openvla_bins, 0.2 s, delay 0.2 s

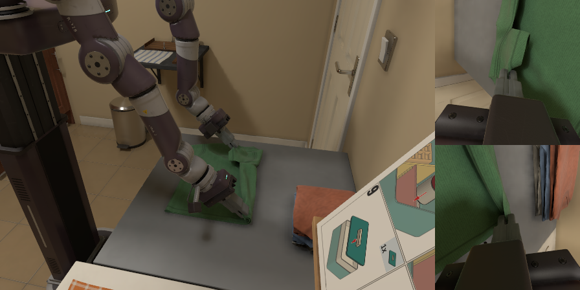R 66 171 823, 71 64 29, 68 -52 -52, 4. L 55 -1 1054, 67 72 17, -70 54 46, 3. Base. Camera 1424, 1 -84 -54

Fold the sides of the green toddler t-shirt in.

127 129 129 126 130 125 0 124 133 132 127 130 125 2 128 128 128
